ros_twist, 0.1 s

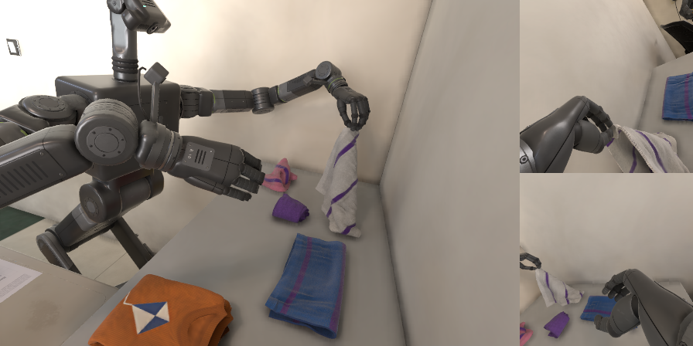R 488 -153 1101, -2 82 -57, 99 9 8, 40, tips 15 19 124, 21 74 126, 4 74 126, -13 74 122, -28 76 109. L 596 352 1110, 33 -19 -92, -71 60 -38, 1, tips 15 -43 122, 21 -59 125, 4 -59 126, -13 -53 122, -27 -55 109. Base. Camera 715 -563 1304, -38 83 -40, 89 45 9

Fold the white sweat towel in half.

right_twist: {linear: {x: 0.000, y: 0.000, z: 0.000}, angular: {x: 0.00, y: 0.00, z: 0.00}}
right_gripper: {position: 0.040}
right_thumb: {thumb_x: 0.000, thumb_y: 0.000, thumb_z: 0.000}
right_index: {index_x: 0.000, index_y: 0.000, index_z: 0.000}
right_middle: {middle_x: 0.000, middle_y: 0.000, middle_z: 0.000}
right_ring: {ring_x: 0.000, ring_y: 0.000, ring_z: 0.000}
right_little: {little_x: 0.000, little_y: 0.000, little_z: 0.000}
left_twist: {linear: {x: 0.000, y: 0.000, z: 0.000}, angular: {x: 0.00, y: 0.00, z: 0.00}}
left_gripper: {position: 0.000}
left_thumb: {thumb_x: 0.000, thumb_y: 0.000, thumb_z: 0.000}
left_index: {index_x: 0.000, index_y: 0.000, index_z: 0.000}
left_middle: {middle_x: 0.000, middle_y: 0.000, middle_z: 0.000}
left_ring: {ring_x: 0.000, ring_y: 0.000, ring_z: 0.000}
left_little: {little_x: 0.000, little_y: 0.000, little_z: 0.000}
cmd_vel: {linear: {x: 0.000, y: 0.000}, angular: {z: 0.00}}
